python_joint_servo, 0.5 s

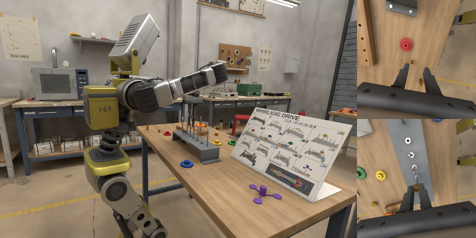R joints 108 14 -100 90 -72 85 -7, 428 -3 196, 0 0 -100, -99 16 0, 14. L joints 123 68 -123 114 -80 84 -58, 390 318 163, 0 0 -100, -99 16 0, 35. Torso joints 403. Base. Camera -225 -824 407, 55 81 -22, 83 -56 2
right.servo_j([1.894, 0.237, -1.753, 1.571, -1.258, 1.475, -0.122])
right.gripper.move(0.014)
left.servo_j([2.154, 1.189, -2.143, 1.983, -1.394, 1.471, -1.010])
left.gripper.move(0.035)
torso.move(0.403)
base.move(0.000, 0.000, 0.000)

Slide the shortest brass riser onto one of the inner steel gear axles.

right.servo_j([1.874, 0.222, -1.761, 1.562, -1.273, 1.458, -0.118])
right.gripper.move(0.000)
left.servo_j([2.153, 1.189, -2.143, 1.982, -1.394, 1.470, -1.011])
